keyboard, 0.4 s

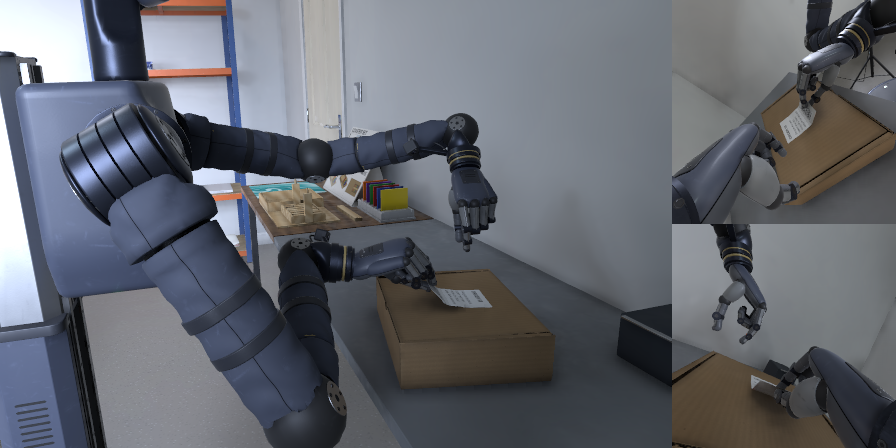R 145 325 829, 73 68 9, 69 -72 -13, 0, tips 16 42 123, 17 53 124, 7 45 63, -10 43 56, -22 42 51. L 232 288 952, 0 100 0, -2 0 100, 25, tips 15 -19 124, 15 -75 126, 7 -44 74, -10 -40 66, -22 -39 59. Base. Camera 433, -1 25 97, 100 4 0

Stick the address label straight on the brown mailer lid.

R> a1 L> d1 f8 s35 q1 x2 thumb 0 -1 0 index 0 1 1
